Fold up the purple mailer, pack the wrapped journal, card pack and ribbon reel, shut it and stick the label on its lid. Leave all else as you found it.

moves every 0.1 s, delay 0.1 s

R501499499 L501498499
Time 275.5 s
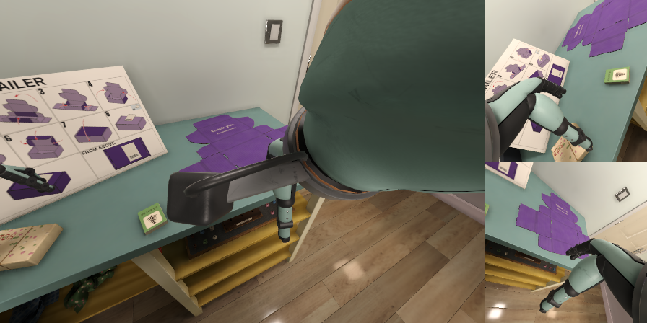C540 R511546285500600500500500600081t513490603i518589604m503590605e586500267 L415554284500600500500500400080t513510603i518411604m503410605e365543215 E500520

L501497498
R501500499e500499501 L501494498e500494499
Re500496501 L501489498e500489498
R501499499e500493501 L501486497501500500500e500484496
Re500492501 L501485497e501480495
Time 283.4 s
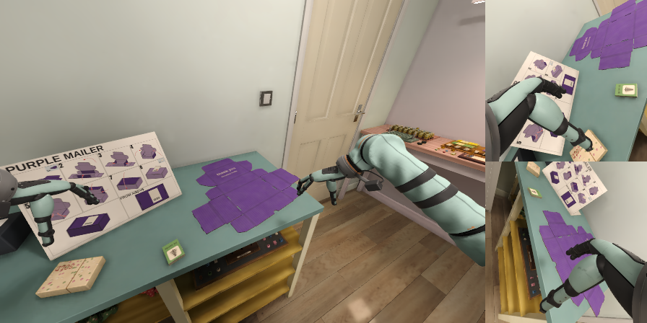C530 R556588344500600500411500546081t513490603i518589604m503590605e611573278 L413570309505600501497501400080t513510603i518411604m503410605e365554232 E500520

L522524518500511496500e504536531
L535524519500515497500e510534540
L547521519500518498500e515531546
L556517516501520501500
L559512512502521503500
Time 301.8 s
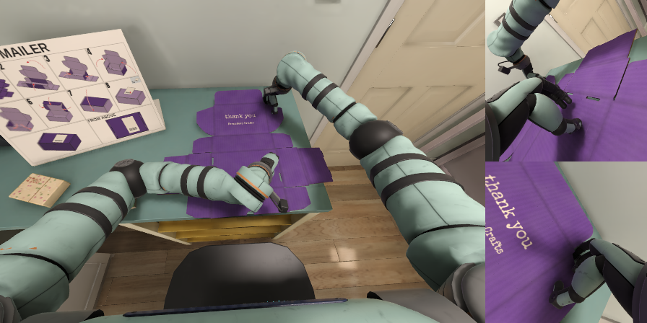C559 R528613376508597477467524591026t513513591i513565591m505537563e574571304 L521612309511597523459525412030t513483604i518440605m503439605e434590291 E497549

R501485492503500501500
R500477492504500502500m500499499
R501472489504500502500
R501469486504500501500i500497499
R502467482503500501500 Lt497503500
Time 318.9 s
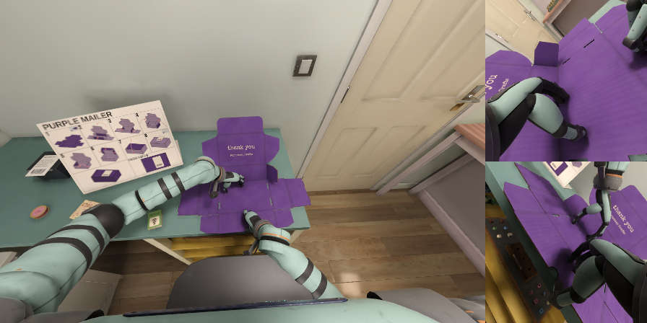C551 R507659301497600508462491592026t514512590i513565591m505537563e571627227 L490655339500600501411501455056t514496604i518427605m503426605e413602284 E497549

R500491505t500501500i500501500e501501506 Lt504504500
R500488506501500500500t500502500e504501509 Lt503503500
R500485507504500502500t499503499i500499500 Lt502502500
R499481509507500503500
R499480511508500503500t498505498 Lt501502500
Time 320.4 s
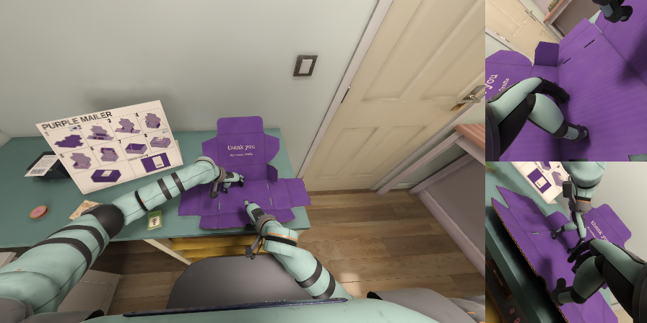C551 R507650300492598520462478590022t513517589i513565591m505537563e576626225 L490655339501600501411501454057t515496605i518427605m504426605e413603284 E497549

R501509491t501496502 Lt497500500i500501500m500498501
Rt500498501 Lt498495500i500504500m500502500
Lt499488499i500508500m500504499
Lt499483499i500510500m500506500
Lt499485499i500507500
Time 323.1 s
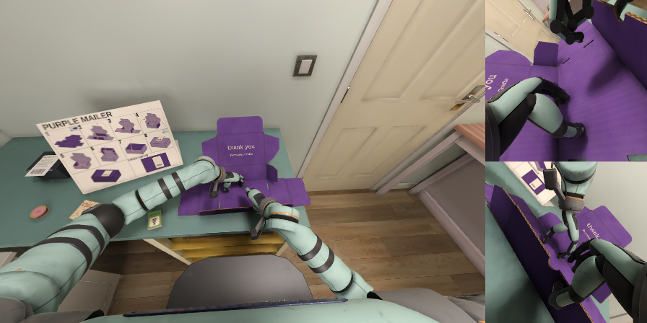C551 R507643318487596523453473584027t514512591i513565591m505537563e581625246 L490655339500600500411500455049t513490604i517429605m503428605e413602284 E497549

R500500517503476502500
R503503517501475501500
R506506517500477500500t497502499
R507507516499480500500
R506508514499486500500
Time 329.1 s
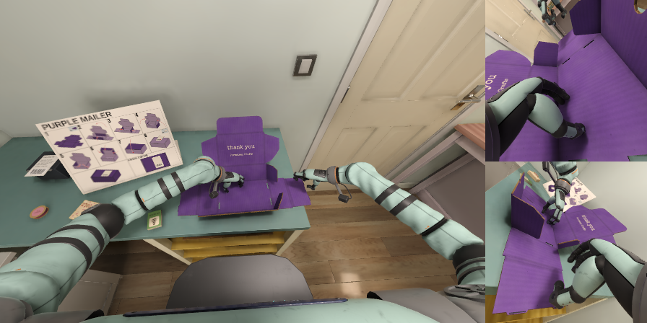C551 R563646338468594514416465542025t513513590i513565591m505537563e616600256 L490655339500600500411500455049t514491604i517429605m503429605e413602284 E497549

R504529501
R497528501
R494524500
R485514499
R478501498
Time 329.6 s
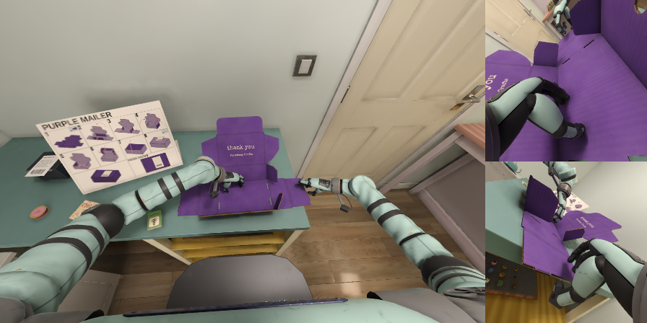C551 R565660338460590518418456538025t513513590i513565591m505537563e608608256 L490655339500600500411500455049t514491604i517430605m503429605e413602284 E497549

R485485499
R495473500
R496473500t501500500
R493480499
R490483499
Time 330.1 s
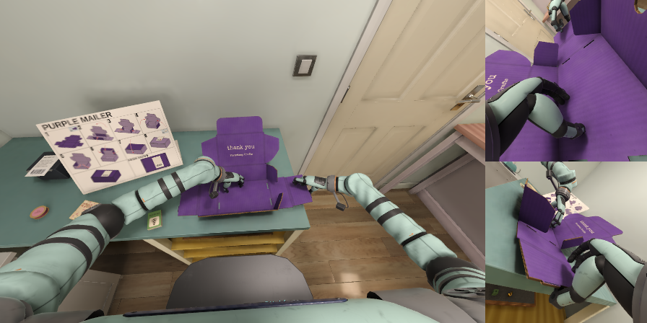C551 R559651337461590518418457538026t514513590i513565591m505537563e612604255 L490655339500600500411500455049t514491604i517430605m503429605e413602284 E497549

R488484500
R486486500
R486489499
R485491499t500501500e503496504
R483489499500501500500
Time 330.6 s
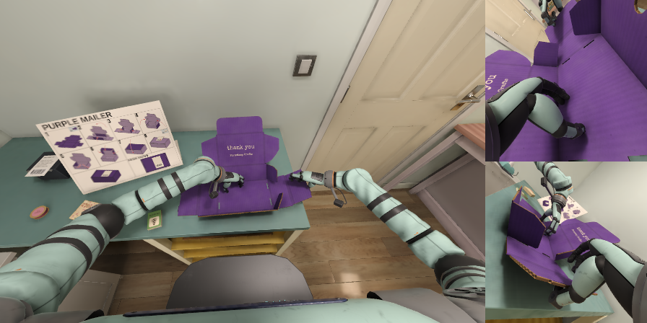C551 R553644337461590518418457538026t514513590i513565591m505537563e614602256 L490655339500600500411500455049t514491604i517430605m503429605e413602284 E497549

R481478498501507502500
R479466498502515504500
R474466497503518504500
R469471497503517504500e495509494
R465478498502515503500e474533491
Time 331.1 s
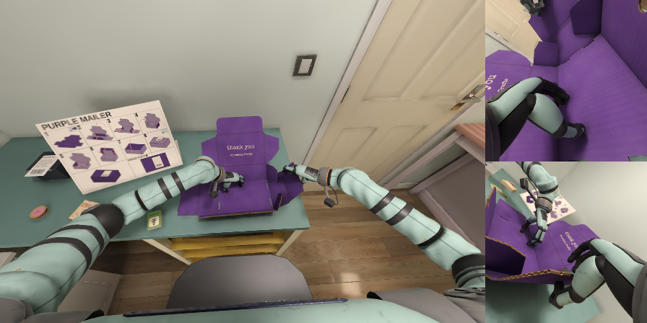C551 R541630336462588529430452553025t513513591i513565591m505537563e616599254 L490655339500600500411500455049t514491604i517430605m503429605e412602284 E497549

R467484500500515501500
R481490502497514501500m501499499
R499496504494512502500
R526501506488510506500t504503498
R550505508482509511500t504503498
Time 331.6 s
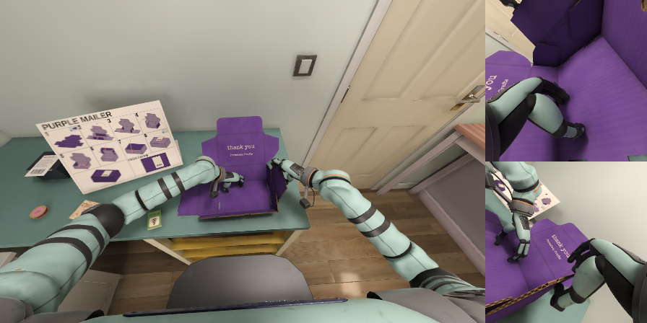C551 R533624337466588533447453571027t512512591i513565591m506537562e607610250 L490655339500600500411500455049t514491604i517429605m503429605e413602284 E497549

R560509509480511514500m500499500e532471490
R560514509480514515500t500501500e523477488
R556520509480519517500t499499501e514487487
R548523508482522517500
R527515505489514510500m500501500
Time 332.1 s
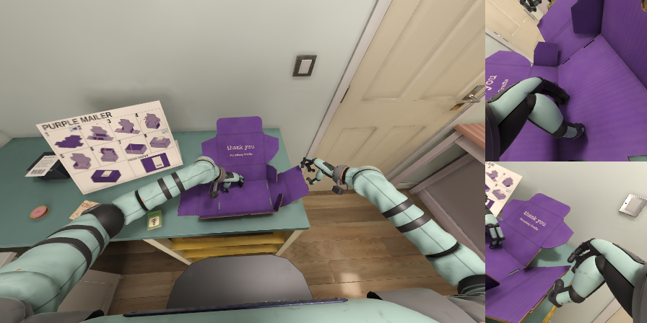C551 R564632340446583513482474595024t514514590i513565591m506536562e618600244 L490655339500600500411500455049t513491604i517429605m503429605e412602284 E497549

R508505502496505502500
hold
hold
hold
hold
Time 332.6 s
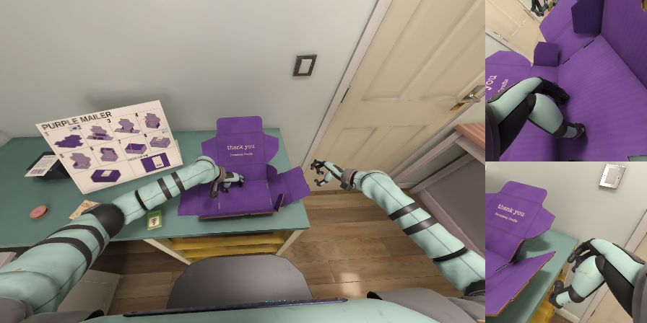C551 R569634341443581512492480598025t514513591i513565591m506537562e618600244 L490655339500600500411500455049t513491604i517429605m503429605e413602284 E497549

R493503501492508508500
R487506501485516516500
R483509500484518517500
R479512499484518514500e479522497
R470518499486516509500
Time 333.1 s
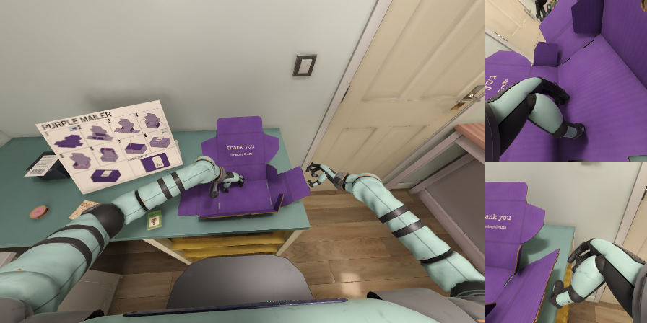C551 R561639341428568511519504598025t514513591i513565591m506537562e612607243 L490655339500600500411500455049t513491604i517429605m503429605e413602284 E497549

R461523498489513504500
R457523497493509500500
R459519497498504498500
R471508498502498493500
R482496498505493486500
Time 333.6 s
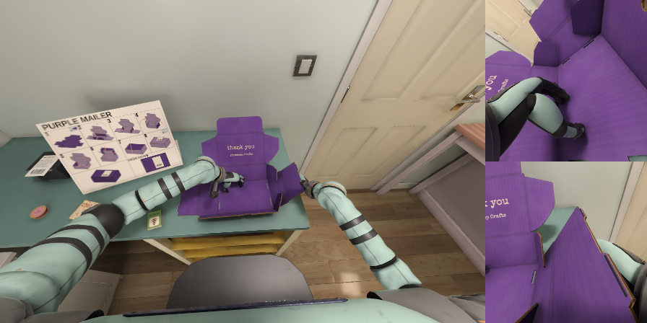C551 R542649339430570514531513594025t513513591i513565591m506537562e594620244 L490655339500600500411500455049t514491604i517429605m503429605e413602284 E497549

R479487497510489481500
R471483497513487478500
R467486496512486477500t500499500
R468492495510487477500
R470499495508488482500
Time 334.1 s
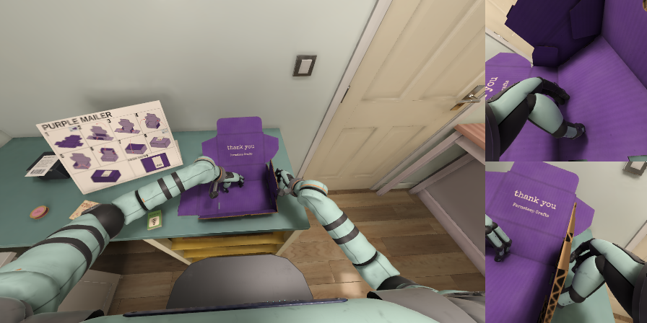C551 R528644337460590517507484598024t511515590i513565591m506537562e588622249 L490655339500600500411500455049t514491604i517430605m503429605e413602284 E497549

R472504496505489489500t503498500
R480505497502494495500t505497500
R489503498t507497501
Rt506497501
R499501500499500502500t507497501
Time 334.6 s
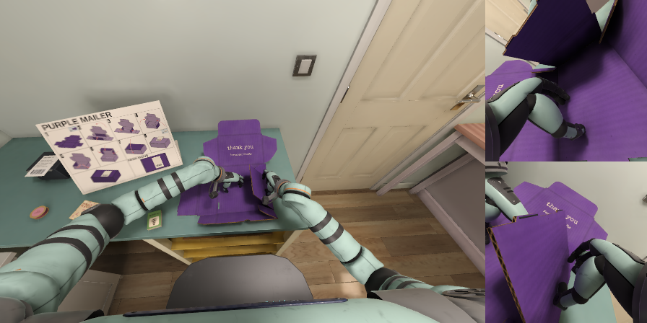C551 R521645336469593519495479598024t508514590i513565591m506537562e585623252 L490655339500600500411500455049t513492604i517430605m504430605e412602284 E497549

R516497501499499506500t509497501
R534493503498498511500t509497501
R543497504495497515500t507498500
R546500505492497515500t502499500
R547486506491498504500t497501500
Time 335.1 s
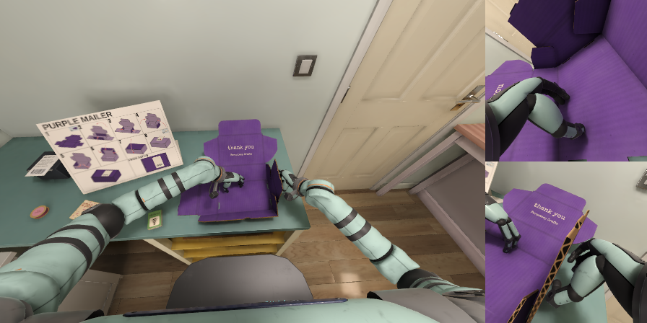C551 R538644338450586510494485599027t519512591i513565591m506537562e605612251 L490655339500600500411500455049t513491604i518430605m504429605e413602284 E497549

R543467506492497491500t495502500e543452521
R525450504493491481500
R508444502494487476500
R501464501497491483500t499500500
R500487501
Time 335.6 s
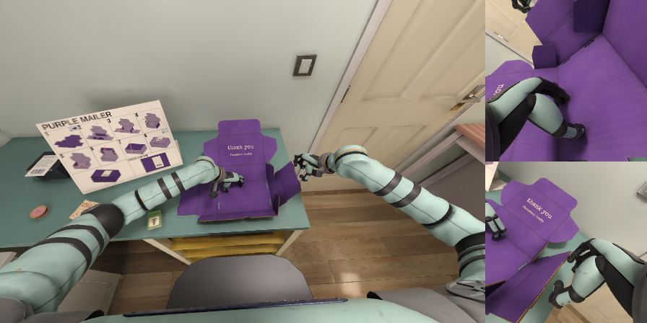C551 R551623338476597495478499598025t514513591i513565591m506537562e620587267 L490655339500600500411500455049t513492604i518430605m504430605e413602284 E497549

R499497500
hold
hold
Rt500499503i500503504m499500504
Rt501493510i501510511m499501518
Rt501484513i502518513m498519536
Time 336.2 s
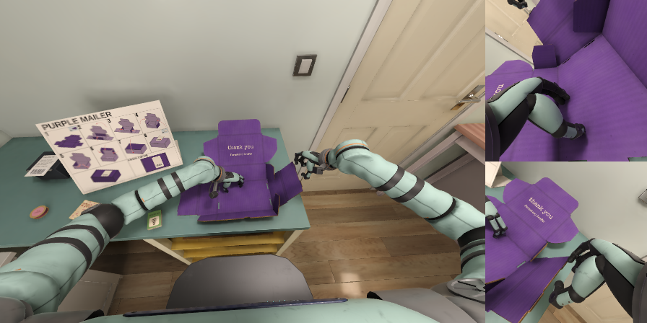C551 R551622338476597495478500597027t513513592i513567594m505537564e620587267 L490655339500600500411500455049t513492604i518430605m504430605e413602284 E497549

Rt500479510i503520508m498546538
Rt499483503i504512502m499546525
Ri503505499m500536508
Rt499496499i502501500m500518500
Ri501501500
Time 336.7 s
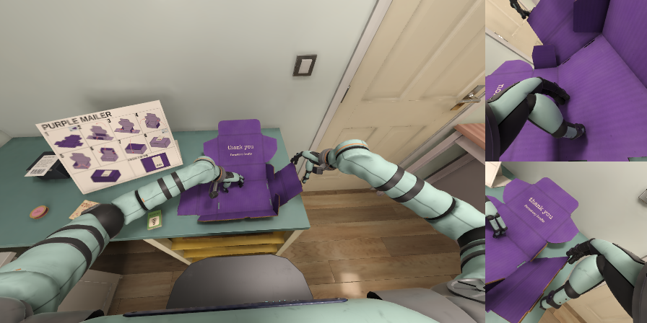C551 R551622338476597495478500597081t513491603i517588604m503584606e620587267 L490655339500600500411500455049t513492604i518430605m504430605e413602284 E497549

Rt500503501i500498501m500499500
R492491498501493497500t500510501i500492501m500494500
R483481495502483494500t500510501i500490501m500490500
R476479494503478493500i500495500m500495500
R471485494504477492500t500502500i500498500m500499500
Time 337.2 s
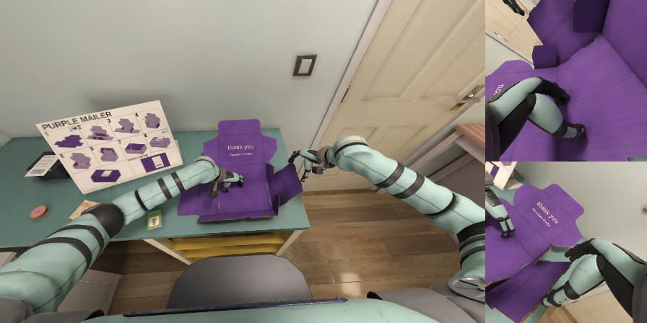C551 R547617337483598494462499592070t513498604i518580605m503582605e619583273 L490655339500600500411500455049t513492604i518430605m504430605e413602284 E497549

R466495494505478492500t500501500i500499500m500498500
R462504494506479492500
R460510495507479492500
R460514495507480492500e471519519
R467523495506484494500
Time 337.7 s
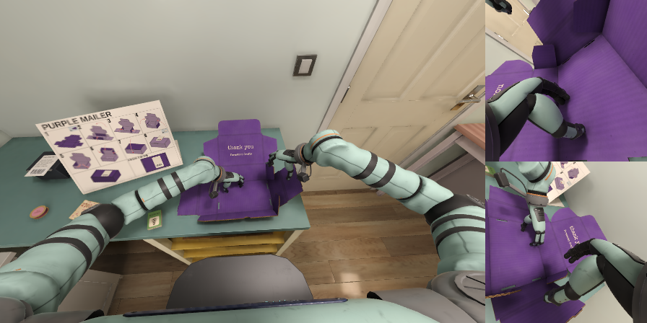C551 R528618334501600502427499569067t513500604i518579605m503579605e607588285 L490655339500600500411500455049t513492604i518430605m504430605e413602284 E497549

R476533495504490496500
R485539496502495498500
R491541498
R494542498501500500500
R495542498
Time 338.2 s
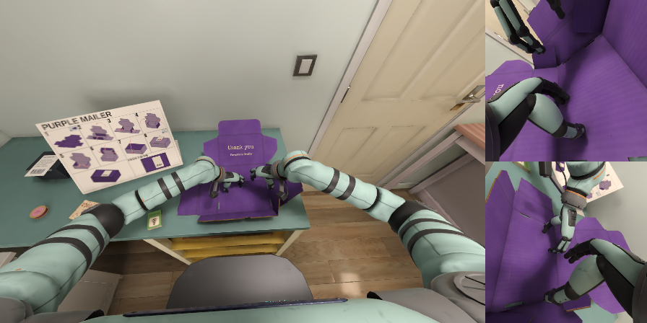C551 R518639332506600507418500558067t513500604i518579605m503579605e599601282 L490655339500600500411500455049t513492604i518430605m504430605e413602284 E497549

R497535499
R498525500
R499518500
R500514500
R500509500 L498500498
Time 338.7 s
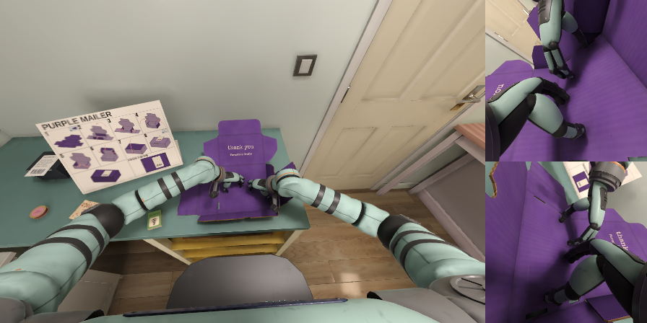C551 R516655331506600508418500558066t513500604i517579605m503579605e596606277 L490655339500600500411500455049t513492604i518430605m504430605e413602284 E497549

L498489498500500500500
L500478500t500501500i500500501m500501500
R501507500 L501472501t500501500i500499500m500499500
Rt500501501i501501500 L500479501t500501500
L500491500m500499500
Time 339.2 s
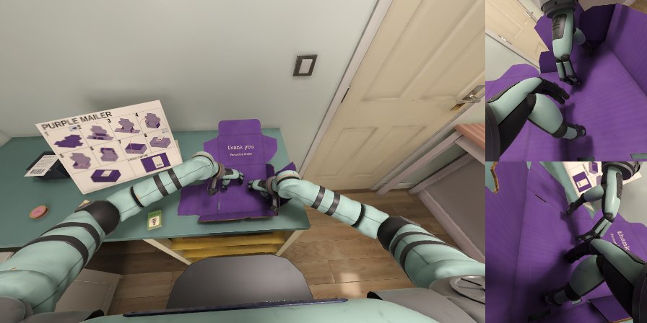C551 R516655331505599509418499558067t513499604i517578605m503579605e596607277 L490646338500600500411500455054t513494604i517427605m503427605e410599286 E497549

Ri502501500
hold
Ri502502500
Rt500502500
hold
L501500501
Ri502502500
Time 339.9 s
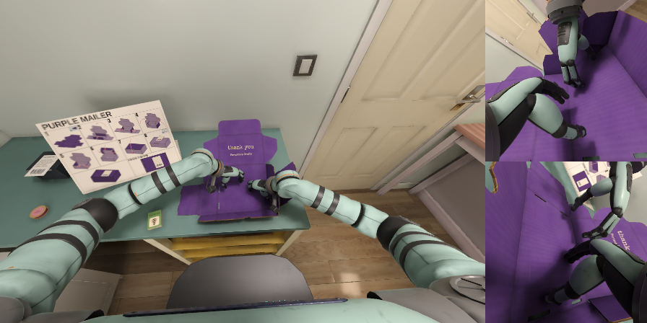C551 R516655331505600508419499558066t513499605i517578605m503579605e596607277 L490645338500600500411500455055t513494604i518427605m503427605e410599286 E497549

hold
Rt500502500i502503500
hold
Li500499500
Lt500503501i499496501m500506498
Lt500508501i498491501m500520490
Lt500513499i496488499m501534472
Lt500513498i496489498m502528465
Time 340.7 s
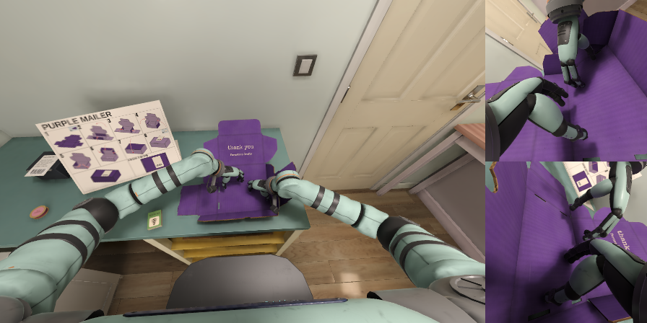C551 R516655331505600509419499558066t513500604i518578605m503579605e596607277 L490645339500600500411500455057t513502605i516418606m504447595e410599286 E497549

Rt500502501 Lm502517468
hold
Ri502503501 Lm500502492
Rt499503500
Rt499501500i502503500 Le502504497
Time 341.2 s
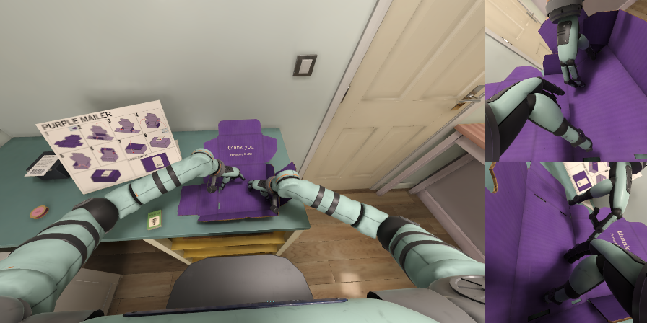C551 R516655331505599509419499558066t513500605i518578606m503579605e596607277 L490645339500600500411500455061t512511603i513411604m505464563e410599286 E497549

Rt500503500i501498500m500498500 Le507512492
Rt500509501i500494500m500496500 Le511518488
Rt500513501i500491500m500495500 Le512519487
Rt500512501i500493500m500497500
Rt500509500i500494500m500499500
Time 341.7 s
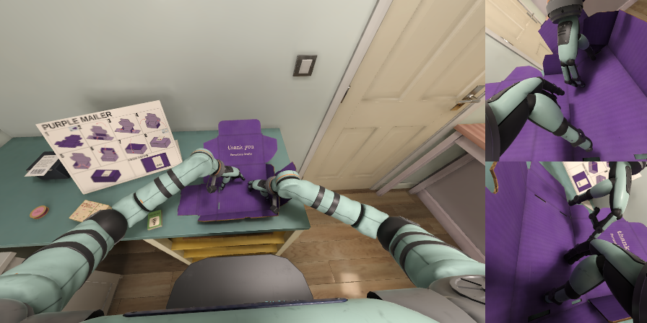C551 R516655331505600509419499558064t512500605i517578605m503575605e596607277 L490645339500600500411500455061t512511603i513411604m505464562e415606281 E497549

Rt501507500i501496500m500501500
Rt501506500i501497500m500502500
Rt501504500i501498500
R501507499500500499500i501499501m500502500 L497499500t500497501i500502501
Rt500502501m500502500 L486497499500499500500t500492501i500508501
L474496497500498500500t500490498i500511497
R501507500 L469497496500498500500t500489493i500511493e478499486
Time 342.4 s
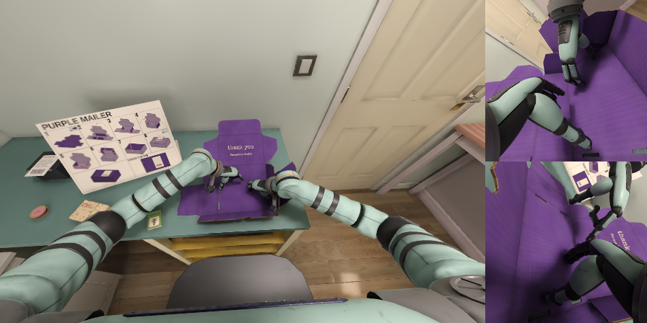C551 R516655331505599509419499558064t512501604i517578605m503577605e595607277 L485644338500600500411500454053t513506604i513416605m505464562e410605279 E497549

Rt500501500i501500500m500501500 L468497496500498500500t500488488i500512487e479499486
L469496496499498500500t500490488i500510489e478497487
Rt500503500i501499500 L469497497499498500500t500492494i500505496
L469499499500498500500t500493498i500504499m500500499
Rt501502500i501500500 L469502501500498500500t500500499i500500499m501500500
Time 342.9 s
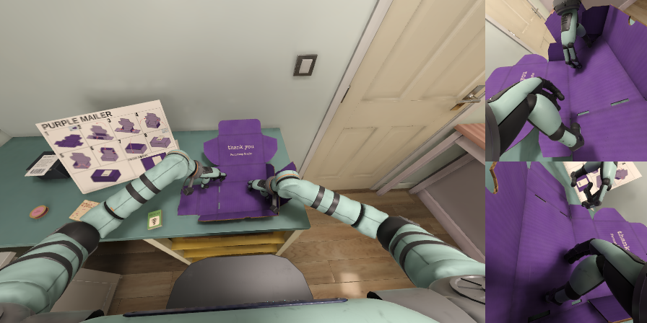C551 R516654331505599509419499558065t512500604i517577605m503578605e596607277 L468643336501600500413500450029t513490592i513432593m505464562e398603271 E497549

L470505505500498499500t500498498i500502498m501500500
Rt501501500 L471507508501498498500m500500501
L471508509t500496500i501508498m500500499
L472509510501499499500t501489498i502514496m500500497
L473510513500498498500t501500500i500499500m499500500
